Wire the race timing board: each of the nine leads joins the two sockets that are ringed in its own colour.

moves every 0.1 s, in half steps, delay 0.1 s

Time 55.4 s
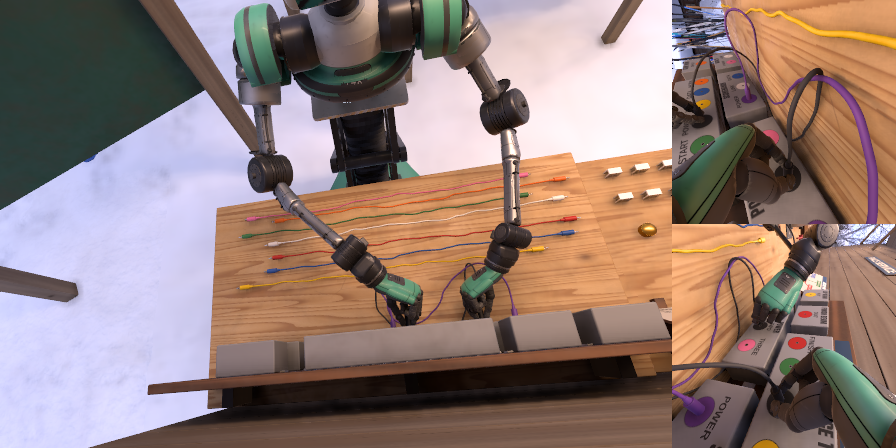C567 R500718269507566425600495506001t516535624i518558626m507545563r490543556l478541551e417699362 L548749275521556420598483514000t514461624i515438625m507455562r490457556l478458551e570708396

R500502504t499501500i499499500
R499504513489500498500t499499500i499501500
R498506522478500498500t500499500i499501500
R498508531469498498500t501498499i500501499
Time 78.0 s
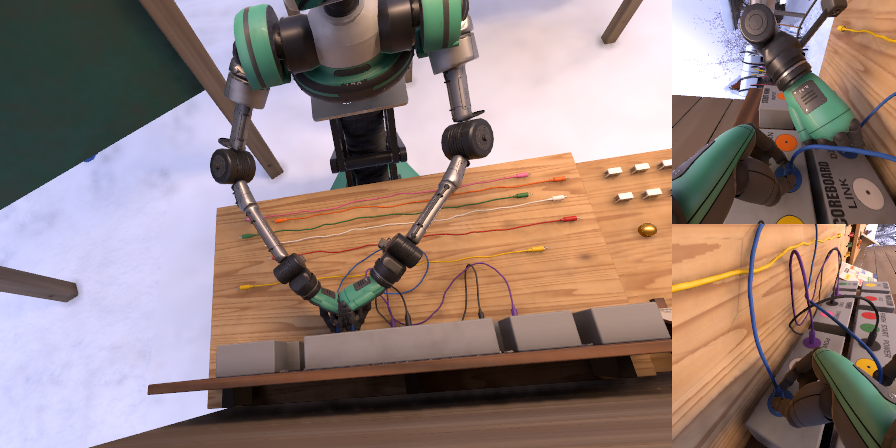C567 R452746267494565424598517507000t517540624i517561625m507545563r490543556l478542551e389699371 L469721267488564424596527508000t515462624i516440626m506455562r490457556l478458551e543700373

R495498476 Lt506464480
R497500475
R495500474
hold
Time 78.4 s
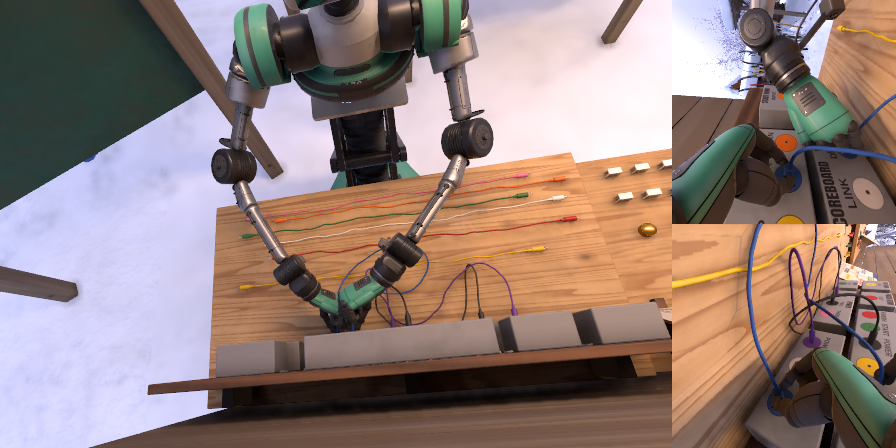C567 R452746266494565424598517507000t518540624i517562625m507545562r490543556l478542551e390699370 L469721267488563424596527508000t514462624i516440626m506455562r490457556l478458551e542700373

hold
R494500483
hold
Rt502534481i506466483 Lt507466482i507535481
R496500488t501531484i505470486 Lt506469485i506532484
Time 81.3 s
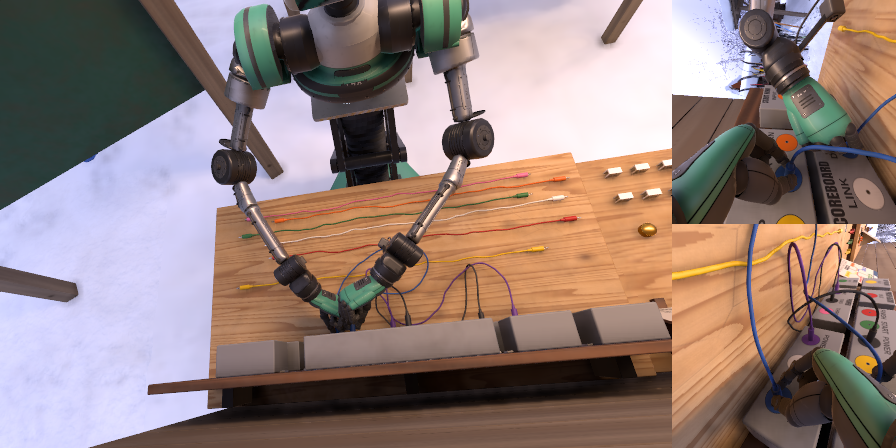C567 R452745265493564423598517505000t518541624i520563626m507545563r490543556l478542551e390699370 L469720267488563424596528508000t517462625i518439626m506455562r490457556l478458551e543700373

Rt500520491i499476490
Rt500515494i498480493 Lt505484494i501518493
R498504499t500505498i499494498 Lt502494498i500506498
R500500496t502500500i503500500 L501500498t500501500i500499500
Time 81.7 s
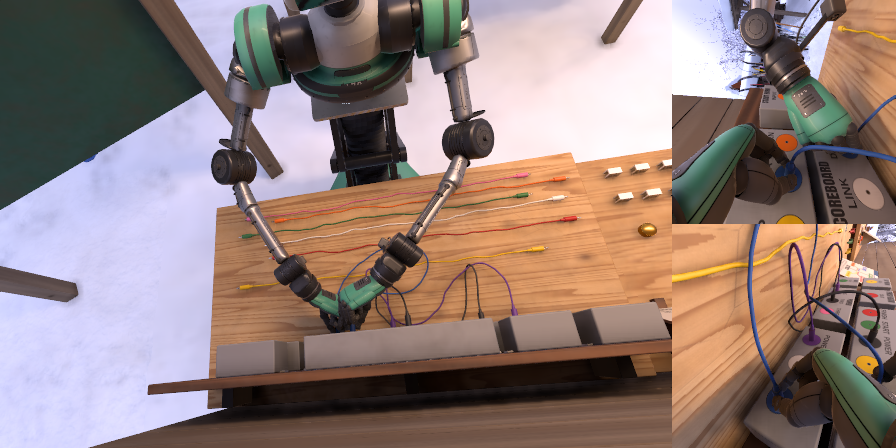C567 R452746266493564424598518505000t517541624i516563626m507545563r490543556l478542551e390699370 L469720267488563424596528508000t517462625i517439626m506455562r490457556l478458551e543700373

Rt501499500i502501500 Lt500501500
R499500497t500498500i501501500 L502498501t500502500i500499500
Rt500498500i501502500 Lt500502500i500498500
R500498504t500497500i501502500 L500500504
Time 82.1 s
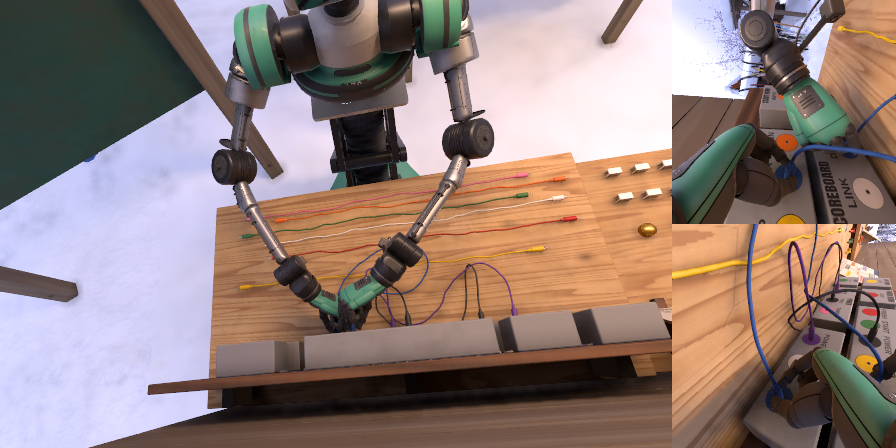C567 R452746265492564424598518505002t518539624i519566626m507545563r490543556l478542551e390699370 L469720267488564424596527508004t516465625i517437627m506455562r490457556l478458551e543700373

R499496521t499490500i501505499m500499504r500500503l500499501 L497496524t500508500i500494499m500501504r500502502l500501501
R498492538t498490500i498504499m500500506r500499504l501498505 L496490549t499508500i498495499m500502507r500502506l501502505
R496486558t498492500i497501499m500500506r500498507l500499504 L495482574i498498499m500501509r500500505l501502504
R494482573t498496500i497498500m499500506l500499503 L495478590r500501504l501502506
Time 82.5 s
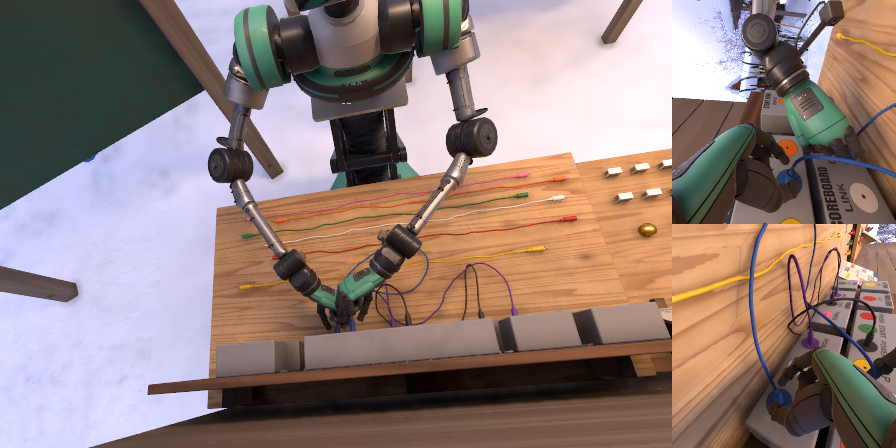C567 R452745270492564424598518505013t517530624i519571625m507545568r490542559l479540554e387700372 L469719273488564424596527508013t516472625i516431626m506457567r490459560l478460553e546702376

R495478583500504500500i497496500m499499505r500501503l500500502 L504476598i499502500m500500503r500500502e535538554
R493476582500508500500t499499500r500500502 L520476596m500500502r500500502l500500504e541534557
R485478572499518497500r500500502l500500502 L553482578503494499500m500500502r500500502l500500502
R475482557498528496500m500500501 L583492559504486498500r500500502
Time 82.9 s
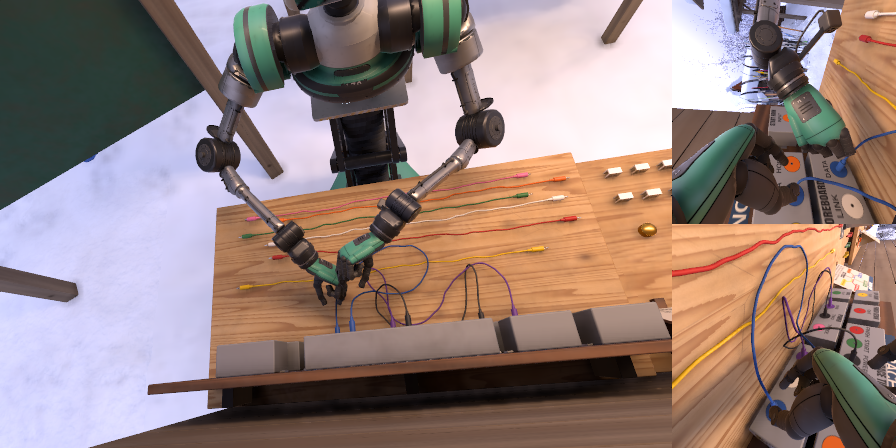C567 R450740286490564424598518501013t516528624i515568625m506544573r490541564l478540557e377700382 L471714293489563423596527509014t515473625i515433626m506457572r490459563l478461558e554710386

R465486542497534498500r500500502l500500502 L601500542504478498500m500499502r500500502
R455488529497534498500r500499501 L603504534505470496500m500499501r500500502
R449492519497534498500l501500501 L605504528506464494500
R448494513495534497500 L602504524506462494500e522514557
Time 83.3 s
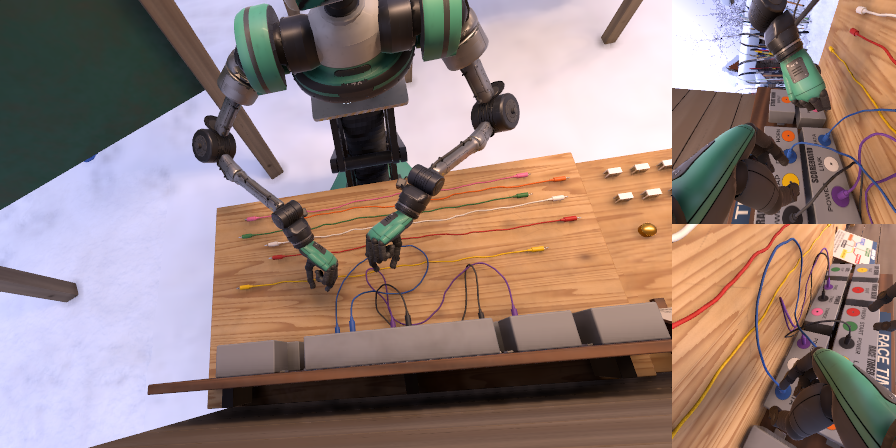C567 R441737295474563427596515478013t515527624i515567625m506544574r490540566l478540559e371702391 L492713302503565424593525525014t515473625i515433626m506457574r490459565l478461559e565712399

R450498510494534499500 L603506519504460493500
R452498506496534500500l500499501 L601508518505460491500
R453498505497534498500 L600508516507460492500
R454498503497534498500 L597508514507460492500
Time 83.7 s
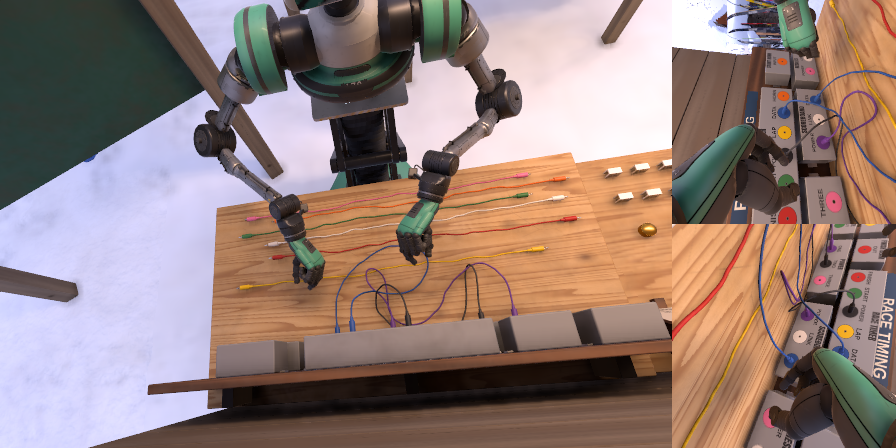C567 R430737297458561433589513455013t515527624i515567625m506544574r490540566l479539559e370704398 L513714306526567430584519550014t515473625i515433626m506457574r490459566l478461559e570715410

R452500502497532498500 L595508512507460492500
R453498500496532500500 L595508512506460494500
R452498499496534500500 L595510512506460494500
R453500500497534498500 L593512511505460491500
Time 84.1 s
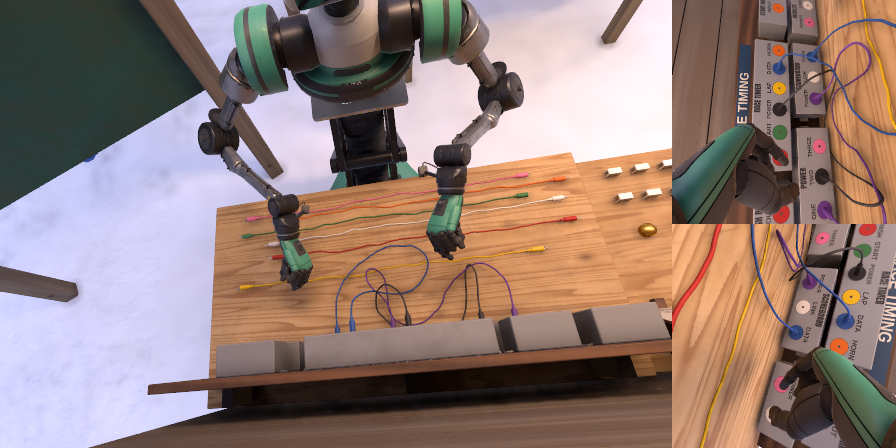C567 R420737298444560443576510436013t515527624i515567625m506544574r490540566l478539560e371707401 L533716310546568443568514572014t515473625i515433626m506457574r490459566l478461559e572715417

R452500499497534498500 L593514511505460491500
R452500499496534500500 L593516511506460494500
R452502499496534500500 L596518511506460494500
R449504500496532500500 L596520511507460492500
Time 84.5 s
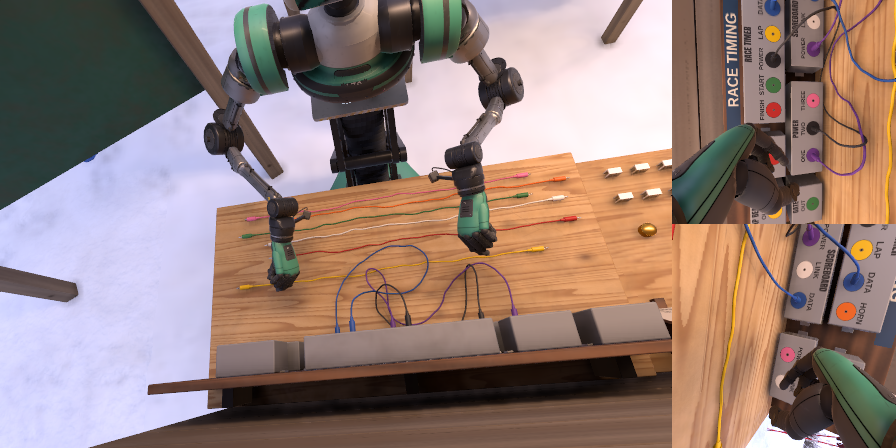C567 R409737298433560457558507419013t515527624i515567625m506544574r490540566l478539560e373710403 L553718313563567460546509588014t515473625i515433626m506457574r490459566l478461559e573715420

R449504500495532497500 L596526511507460492500
R447506499497532498500 L596532511505460491500
R447510499497534498500 L593546511504462493500
R445514498496534500500 L587560510506462494500
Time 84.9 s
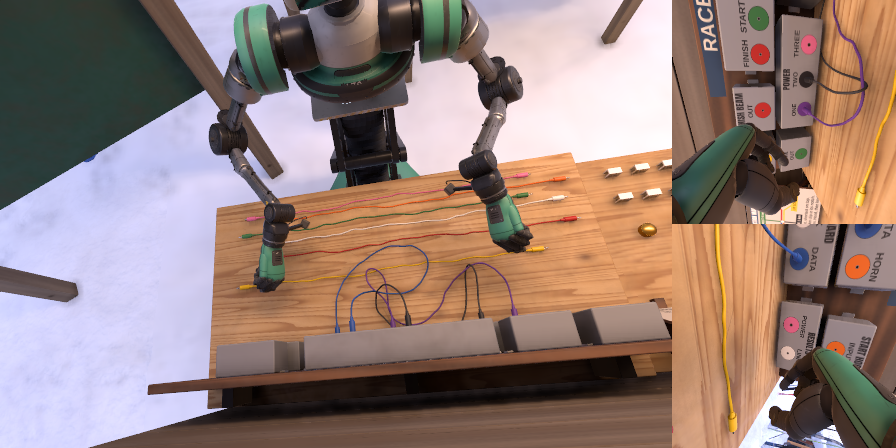C567 R398738299425561472538504408013t515527624i515567625m506544574r490540566l478539560e376712404 L574724316574565482520504598014t515473625i515433626m506457574r490459566l478461559e573715422

R445522498496534500500e513508494 L570576507506464494500
R450530498497532498500 L554582504504468493500
R456536499497526498500 L537582501503478495500
R463538499497520498500 L525572501502486497500
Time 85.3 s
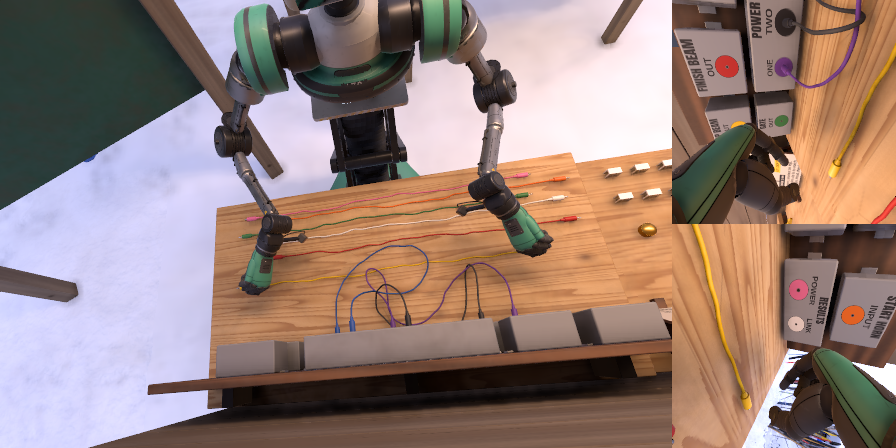C567 R387744299422561489515502401013t515527624i515567625m506544574r490540566l478539560e379714402 L588739318579562503496500600014t515473625i515433626m506457574r490459566l478461559e570718422

R472532500497512501500 L517556503
R481524500 L511540502500498500500
R490512501 L506522501
hold
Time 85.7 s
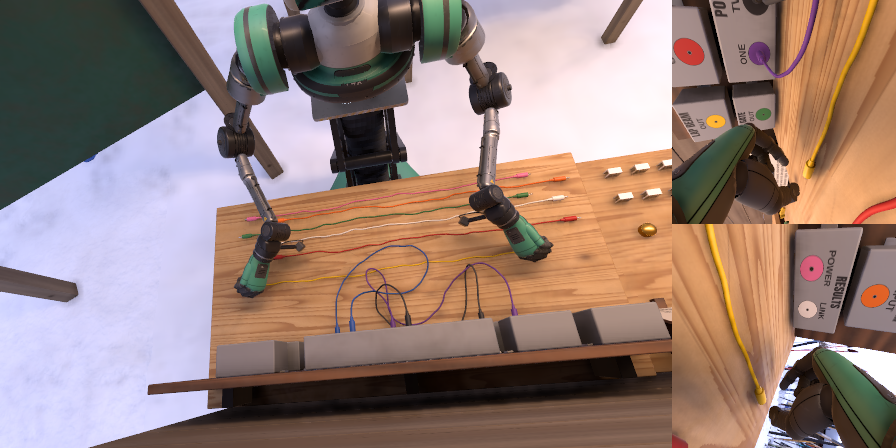C567 R382750299421561494508500400013t515527624i515567625m506544574r490540566l478539560e380715403 L591750319579561507492499600014t515473625i515433626m506457574r490459566l478461559e567719422

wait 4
R502500501
hold
hold
R502498501
hold
R500500500t500501500i500498500 L500500500t500498500i500501500
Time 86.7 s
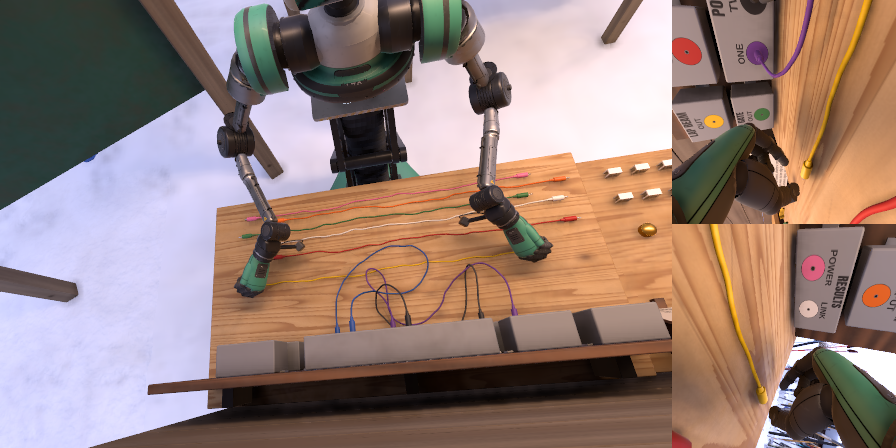C567 R382750299421561494508500400013t515527624i515567625m506544574r490540566l478539560e380715403 L591750319579561507492499600014t515473625i515433626m506457574r490459566l478461559e567719422

R499508502501500498500t500502500i500497500 L499508502t500494499i501505499
R498516503501498498500t500508498i501492498m500500498r500501498l501501498 L498518503t500498500i500502500
R499522506t499500500i500498500m500500501r500501500l501500500 L496524502
R498522503t500505499i500494499m500500499r500500499l500500499 L497524501497500501500
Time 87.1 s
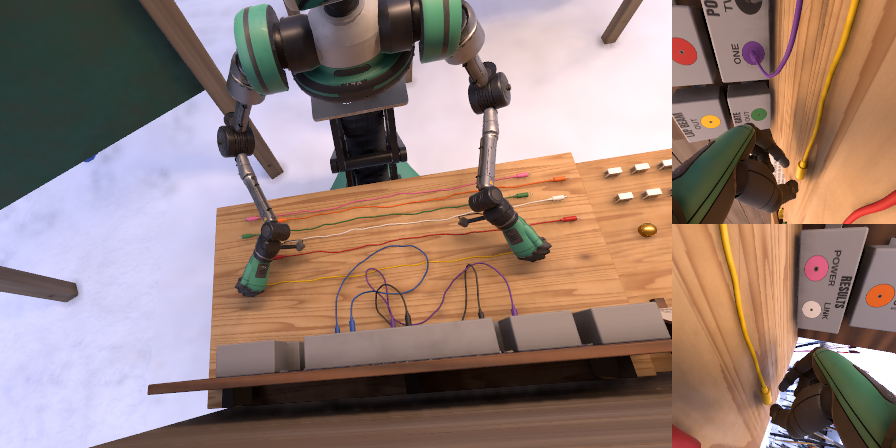C567 R382752300422562493509500400006t515532623i516562624m506544573r490540565l479539559e380716403 L591753319579561507492499600009t515470624i516436625m506456574r490459566l478461559e567720422

R499520502t500497501i499503501m500500502r500500501l500500501 L499520502
R500516500t500502500i500498499m501500500 L500518500t500497500i500503500
R502510501t500498501i500501501m500500501r500500501 L500510500t499495500i500506500
R500506500t500503501i500497501 L500504500t500494500
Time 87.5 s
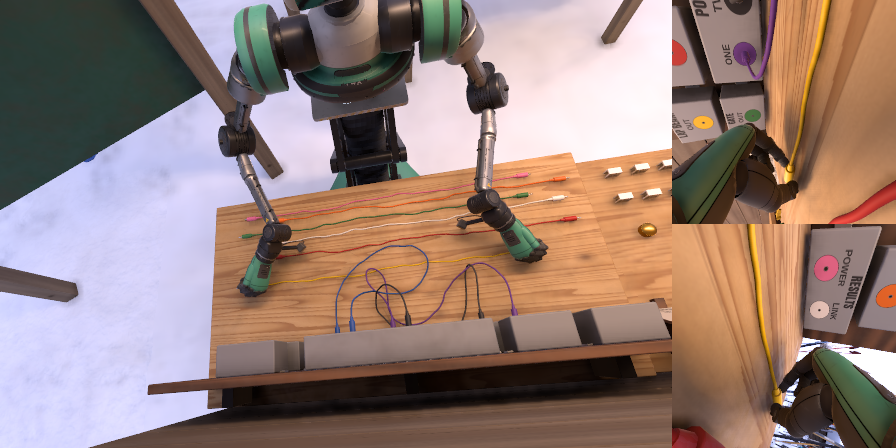C567 R381756300422562493509501400007t515531624i515562625m506543574r490540565l479539559e381716404 L591757320579561506492500600010t515470625i515435626m506456574r490459566l478461559e566720423

Ri500498501 Lt501494500i501507500
Rt500504500i501495500 Lt501494500i501507500
Rt500505500i501494500 Lt501498499i501505499
Rt500504499i501495499 Lt501492497i501509496m500500499r500500499
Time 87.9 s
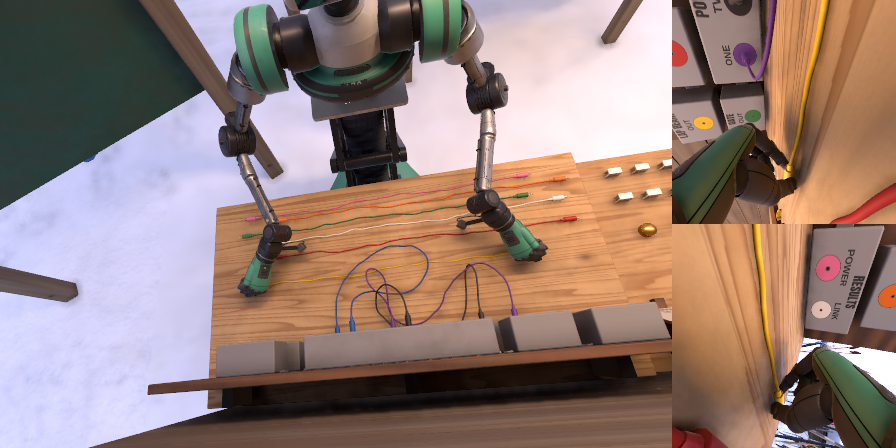C567 R381757300422562493509500400003t515533625i516560626m506543574r490540566l479539560e381716404 L591757319579561506492501600003t514465625i515440627m506456574r490459566l478461559e566720423

Rt501509497i502490496m500500498r500500498l500500498 Lt502486495i503515494m500500497r500500497l501499498
R500498500t501513495i502487494m500500497r500500497 L502500501t502481493i503519492
R502488501t501508497i501492497m500500497l501500497 L501492503m500500497r500500497l501499497
R502476501m500500497r500500497 L499478502t502483494m500500497r500500497
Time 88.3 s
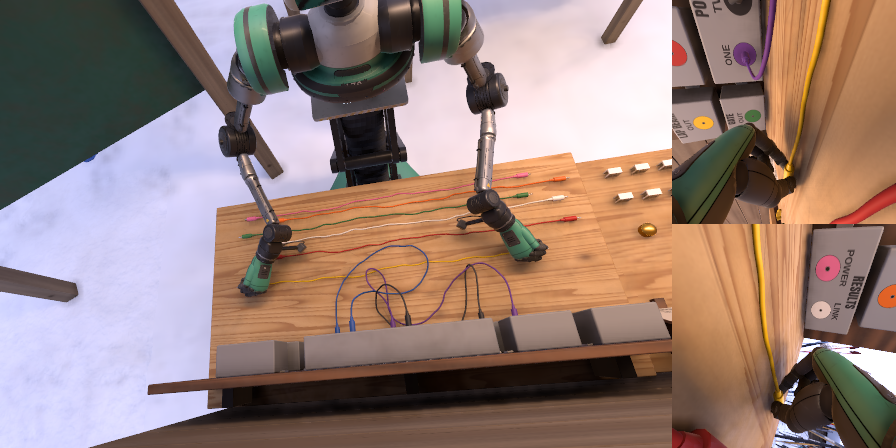C567 R381757300422562493509501400001t515534624i516558625m506544572r490540564l479539558e381716404 L591757319579561506492501600000t515464624i516441626m506456572r490459563l479460557e566720423

R503464502i501493498m500500497r500500497l501501498 L497464501t501488496i502513496m500500497l500500498
R506458501m500500497l500500498 L494458499t501492498i501509498m500500497r499500497l500500498
R511458502m500500497r500500497l500500498 L489458498m500500497l500500498
R512464500 L487464499m500500497r500499497l500500498
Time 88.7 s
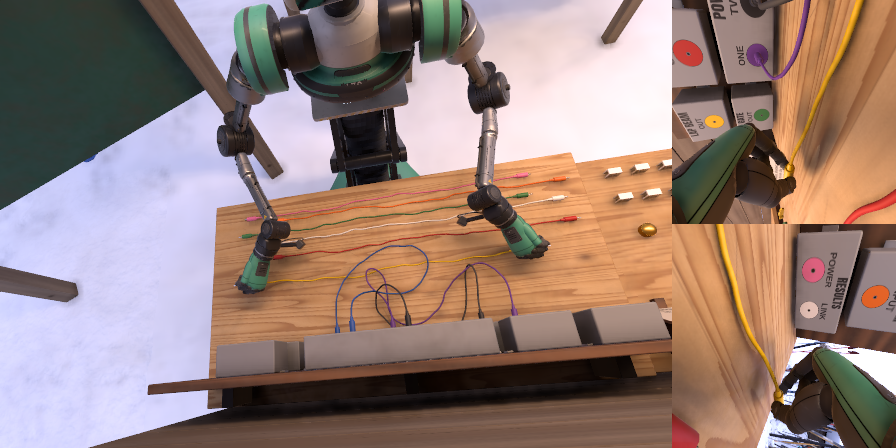C567 R382749300422562493509500400002t515534624i516559625m506544569r490540561l479540555e380716404 L590750319579562506492501600002t514465624i516441626m506456568r490459560l479460555e566720423

R509478501m500500497r500501497l500501498 L491478499m500500497l500499498
hold
hold
Rm500501498r499501499l500501499 Lm500499499r499499499l500499499
R503496499500498500500 L500496500503502499500
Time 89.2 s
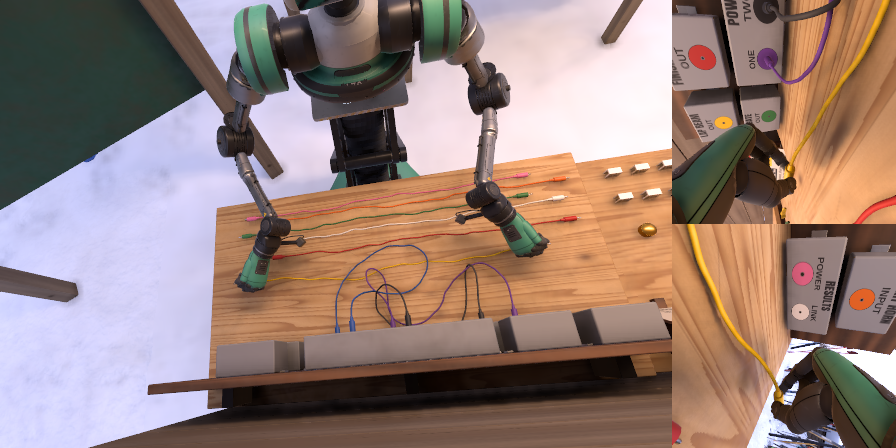C567 R384746300422562493509501400002t515534624i516559625m506544565r490541558l479541553e380715403 L589746319579562506492500600002t514465625i516441626m507456565r490459558l478459552e566720422

R513478498500492500500 L501480498507512497500
R525454497502484501500 L503464495510524494500
R540432496503474502500e477480491 L505456496513530494500
R551420493503468502500e476476486 L507456497516532496500
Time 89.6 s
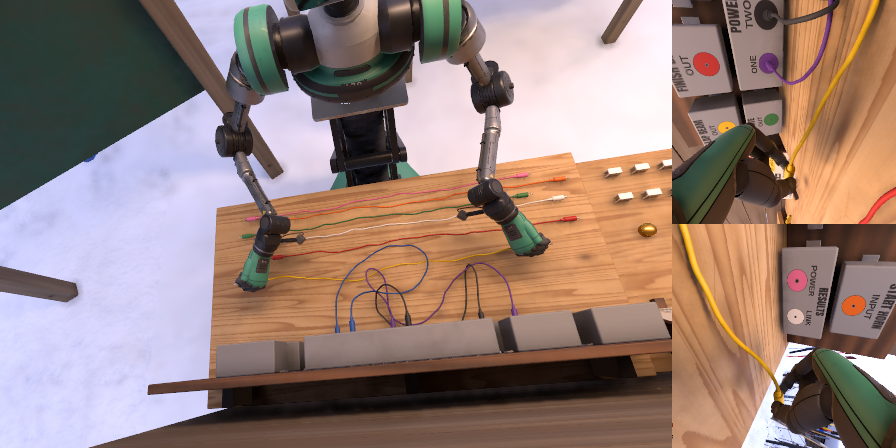C567 R386741300422562489515501401003t515534624i516559625m506545564r490542557l478541552e379714403 L589742318580560502500496600002t514465625i516441626m507455564r490458557l478458552e570718422

R562422493503464502500 L505456496517532494500
R572432496503462502500r500501499l500500499 L504458493517532494500
R580448499502462504500 L506460494517532494500
R583460501502462504500 L508460495517532494500t502490497i502510497m500500499
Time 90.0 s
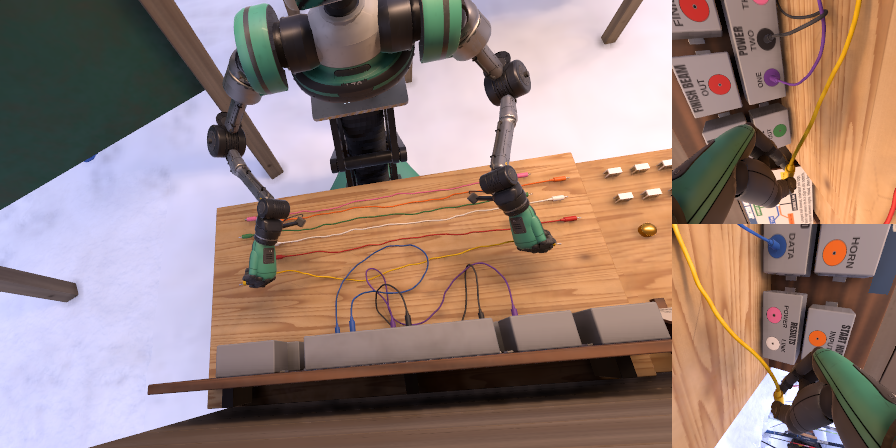C567 R399726298426560471539504408002t515534624i516559625m506545564r490542557l478541552e375710400 L589733317582557491522484596002t514465625i516441626m507455564r490458557l478458552e578711423

R585472502505462503500 L508462495517532494500
R587478503505462503500t501508498i501492497 L509464493517530494500t501491497i501509497
R587486503503462502500t502510497i502490496m500500499 L511464493516532493500t501490497i501510496
R584488504503462502500t502512497i502488496 L517466491514532492500t500491498i501509497r500499499
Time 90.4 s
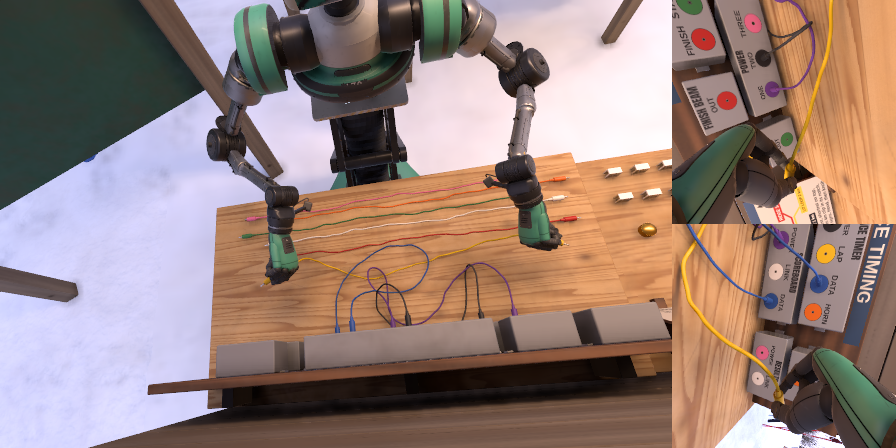C567 R417719297434559453562507422002t515534624i516559625m506545564r490542556l478541551e376710396 L591726315581555479542471586002t515465625i516441626m507455563r490458557l478458552e586703423

R584492504503462502500t502514496i502487496 L522470490512532491500t501490497i502510497
R586492505503460502500t501512496i501489496r500501499 L525476489512532491500
R586496505505460503500t502513495i502487495 L529484487512534491500t501489496i502512496
R584496504505462503500t502515495i503485494 L529488482510534492500t500491497i501510496
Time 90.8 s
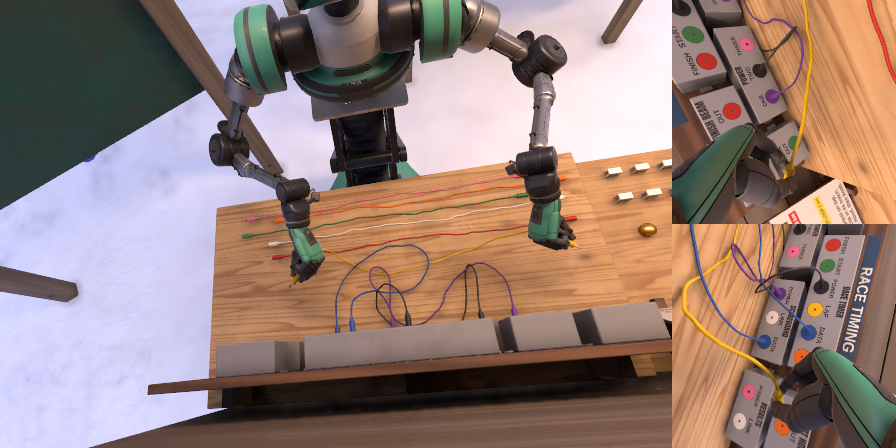C567 R435717297448559438581510442002t516535624i516558625m506545563r490543556l478541551e379709391 L594720312578552466558459571002t515465625i516441626m507455563r490457556l478458551e592695423

R585498502503462502500t502517494i503484494 L529494478509534493500
R589498499503462502500 L526498476509536493500t501489496i502511496
R590498498503462502500 L522500471507536492500t501487496i502513496
R594496495503460502500 L517502468507536492500t501485495i502515495
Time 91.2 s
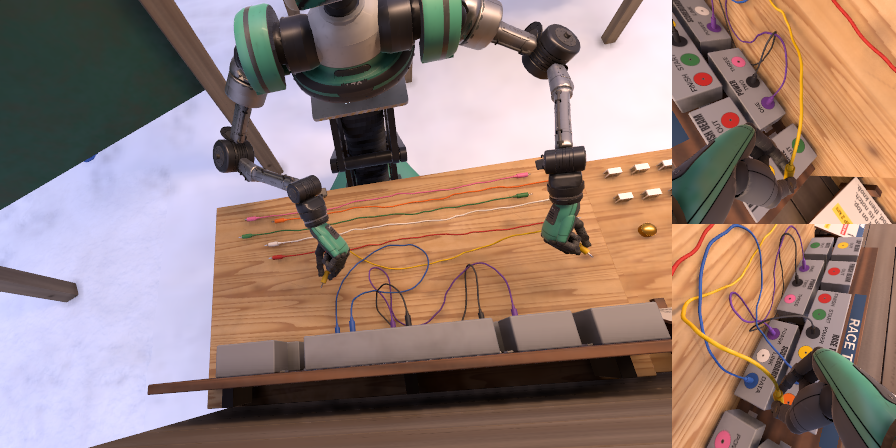C567 R454716297465560428593514466002t516535624i517558625m506545563r490543556l478541551e384709385 L600718307571551451570451552002t515465624i516441626m507455563r490457556l478458551e596688422

R594498491503460502500 L512504465507536492500t501488496i502513495m500500499l500500499
R593500481505462503500 L507504460506536494500t501490497i502512496
R576506459505464503500 L504504458506536494500t501492498i502509497
R554512437503468502500 L505504456507536492500l501500500
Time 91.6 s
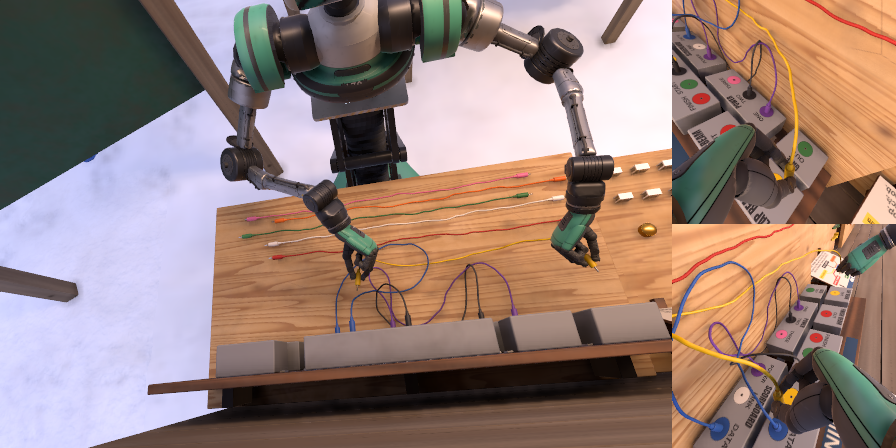C567 R474716295484561422598517493002t515535624i517558625m506545563r490543556l478541551e393707376 L602719300559551437578446530002t515465624i516441626m507455563r490457556l478458551e595687416

R528512426503478499500 L505504452509534493500m500500501
R513508428 L504500451508528495500
R503502441 L501498456505518496500
R500500458 L502498466
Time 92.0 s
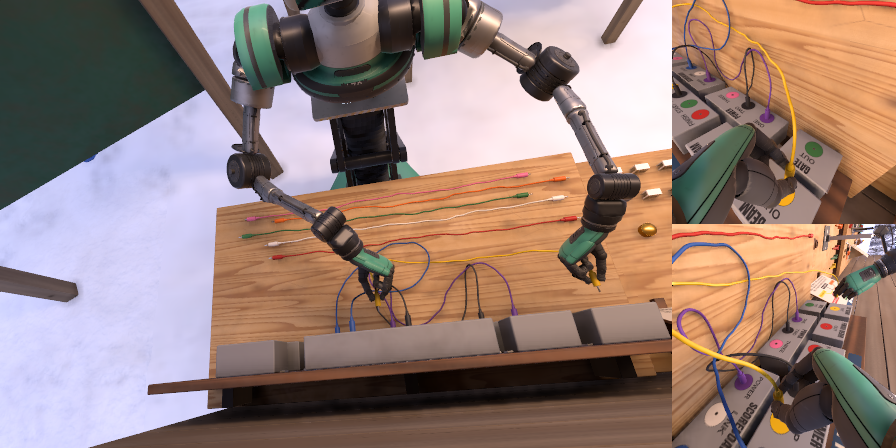C567 R483718281496563422598517509002t515535624i517558625m506545563r490543556l478541551e400702368 L603720290546552428581442509002t515465624i516441626m507455563r490457556l478458551e590688405

R499498478 L502498480
R500498493t502512496i501489496
Rt502507498i500493498 L499498502
hold
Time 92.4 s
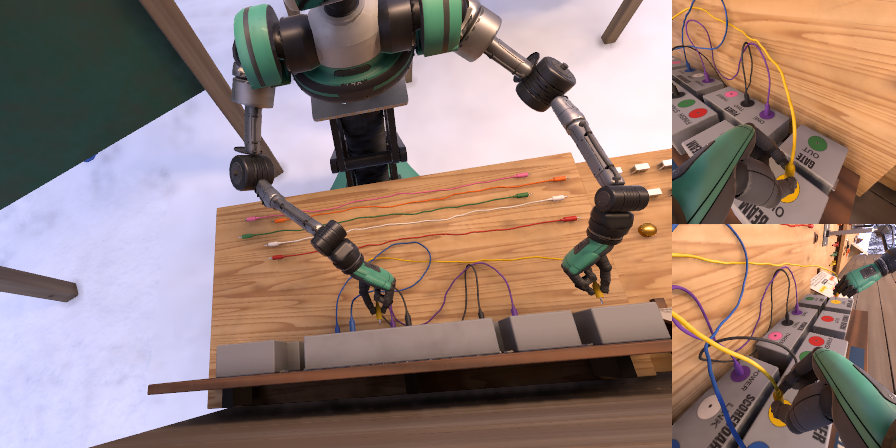C567 R483718276496563422598517509002t516535624i516558625m506545563r490543556l478541551e403700365 L603720285544553427580441506002t515465624i516441626m507455563r490457556l478458551e588688399

hold
Rr500500501
L502498501
R497500501 L503498502
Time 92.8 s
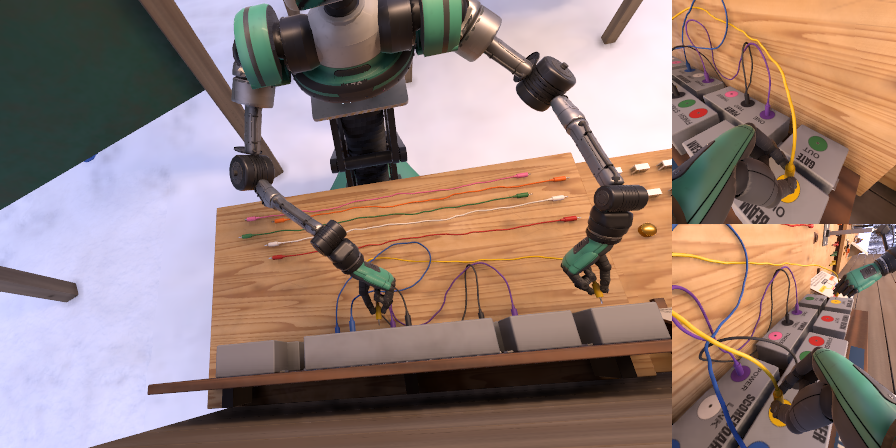C567 R483718276496563422598517509002t516535624i516559626m506545563r490543556l478541551e403700366 L603720285544553427580441506002t515465624i516441626m507455563r490457556l478458551e588688399

hold
R500500500 L500500500
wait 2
R501498494502494501500 L500498496498502499500
R502496489502490501500 L501498491497504501500
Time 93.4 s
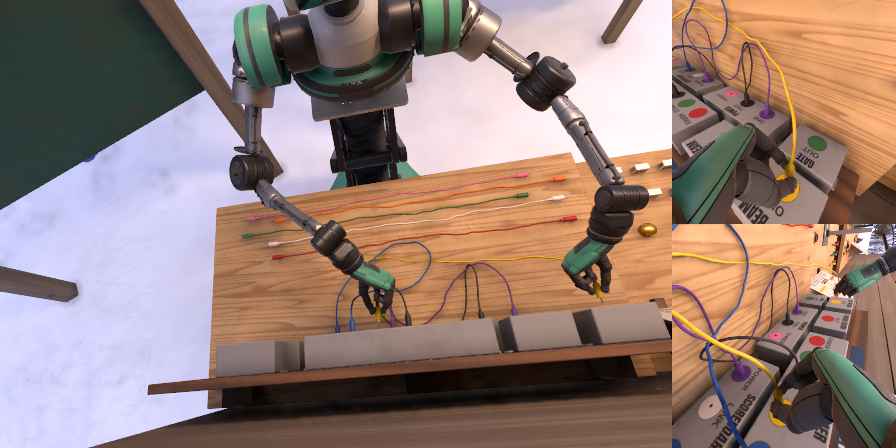C567 R483718275496563422598517509002t516535624i516559626m506545563r490543557l478541551e403700366 L604720285544553427580441506002t515465624i516441626m507455563r490457556l478458551e588688399

R502496489502492501500 L500498488
R501498491 L500498488
R500500493t500507498m500500501 L500498488
R500500493 L501498491
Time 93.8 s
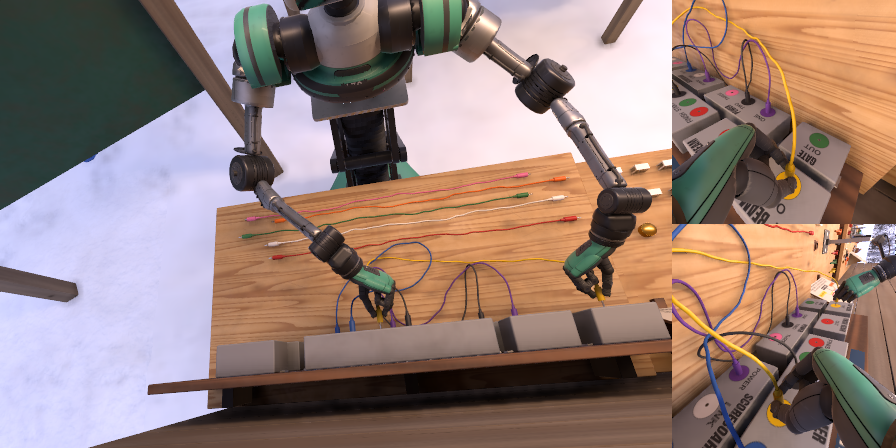C567 R484718273500563423597518514002t516535624i516559626m506545563r490543557l478541551e404698364 L604720283543552426581441505002t515465624i516441626m507455563r490457556l478458551e587688397

R501498494 L501498494
R501498494 L500500496
R501498494 L500500496
R500500493
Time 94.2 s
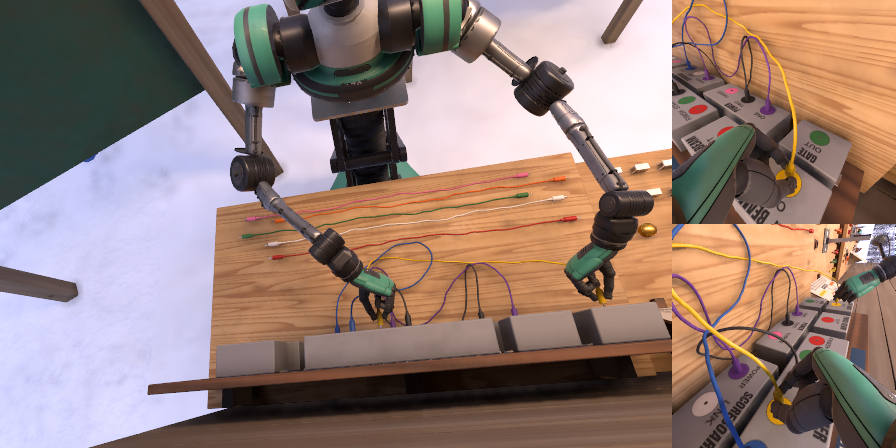C567 R484718272500563423597518514002t516534624i516559626m507545564r490543557l478541551e405698363 L604720281543552426581441505002t515465624i516441626m507455563r490457556l478458551e586688395

L499498497t500489497i501511497
Lt500488496i501512496
Rt500509498i502490497 Lt500486495i502514495
Rt500510497i502488496m500500499r500500499 Lt500485495i502516494m500500499
